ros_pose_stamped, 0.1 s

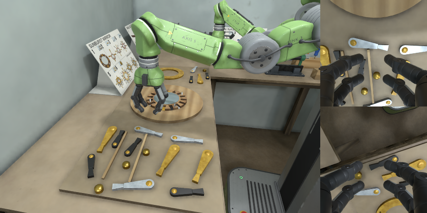R 417 -391 950, 0 1 -100, 21 98 1, 32, tips 18 -24 146, 18 24 146, -18 24 146, -18 -24 146. L 609 279 950, 0 0 -100, -100 -1 0, 31, tips 18 24 147, 18 -23 146, -18 -23 146, -18 24 146. Base. Camera 417 826 1304, 23 -82 -52, -96 -27 0
right_pose: {position: {x: 0.4173, y: -0.3914, z: 0.9500}, orientation: {x: -0.105, y: -0.994, z: -0.003, w: 0.001}}
right_gripper: {position: 0.0316}
right_thumb: {thumb_x: 0.0184, thumb_y: -0.0238, thumb_z: 0.1463}
right_index: {index_x: 0.0184, index_y: 0.0238, index_z: 0.1465}
right_middle: {middle_x: -0.0184, middle_y: 0.0238, middle_z: 0.1465}
right_ring: {ring_x: -0.0184, ring_y: -0.0238, ring_z: 0.1465}
left_pose: {position: {x: 0.6093, y: 0.2794, z: 0.9503}, orientation: {x: -0.712, y: 0.703, z: 0.000, w: 0.002}}
left_gripper: {position: 0.0309}
left_thumb: {thumb_x: 0.0184, thumb_y: 0.0235, thumb_z: 0.1467}
left_index: {index_x: 0.0184, index_y: -0.0234, index_z: 0.1465}
left_middle: {middle_x: -0.0184, middle_y: -0.0234, middle_z: 0.1465}
left_ring: {ring_x: -0.0184, ring_y: 0.0236, ring_z: 0.1465}
base: {forward: 0.0000, left: 0.0000, turn_left: 0.000}

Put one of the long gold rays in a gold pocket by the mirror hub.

right_pose: {position: {x: 0.4159, y: -0.3914, z: 0.9505}, orientation: {x: -0.105, y: -0.994, z: -0.003, w: 0.000}}
right_gripper: {position: 0.0319}
right_thumb: {thumb_x: 0.0184, thumb_y: -0.0239, thumb_z: 0.1463}
right_index: {index_x: 0.0184, index_y: 0.0241, index_z: 0.1466}
right_middle: {middle_x: -0.0184, middle_y: 0.0241, middle_z: 0.1466}
right_ring: {ring_x: -0.0184, ring_y: -0.0241, ring_z: 0.1466}
left_pose: {position: {x: 0.6081, y: 0.2794, z: 0.9510}, orientation: {x: -0.712, y: 0.703, z: 0.000, w: 0.002}}
left_gripper: {position: 0.0312}
left_thumb: {thumb_x: 0.0184, thumb_y: 0.0239, thumb_z: 0.1470}
left_index: {index_x: 0.0184, index_y: -0.0237, index_z: 0.1466}
left_middle: {middle_x: -0.0184, middle_y: -0.0237, middle_z: 0.1466}
left_ring: {ring_x: -0.0184, ring_y: 0.0240, ring_z: 0.1466}
base: {forward: 0.0473, left: 0.0020, turn_left: 0.025}
